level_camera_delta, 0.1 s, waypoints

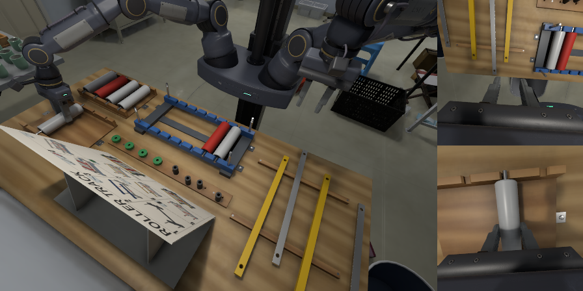R -526 537 543, -10 98 -17, -88 0 48, 37. L 251 312 401, 0 100 0, -88 0 48, 36. Camera 1372, 5 77 63, 100 -7 0

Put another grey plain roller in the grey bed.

R500500500500499499464 L500500500
